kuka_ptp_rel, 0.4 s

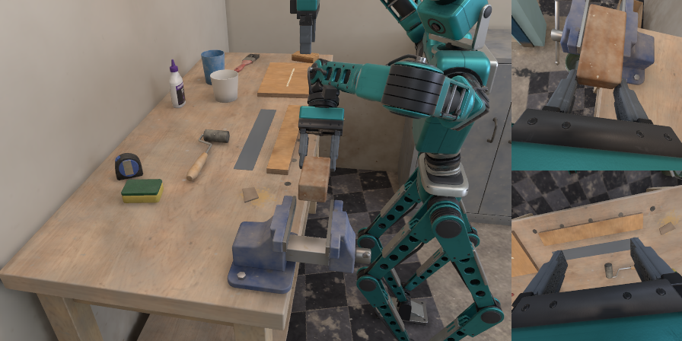R joints 138 4 -106 69 -42 98 -118, 409 19 1194, 0 0 -100, 0 100 0, 94. L joints 136 54 -131 127 87 -115 -31, 347 373 1040, 0 72 -70, 100 0 0, 54. Torso joints 160. Camera 293 1167 1540, 20 -82 -54, -98 -21 -4

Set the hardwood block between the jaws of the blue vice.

L: PTP_REL {A1 -2.40, A2 5.66, A3 -4.37, A4 0.89, A5 -8.63, A6 2.41, A7 -2.29}
L: GRIP(44.1)
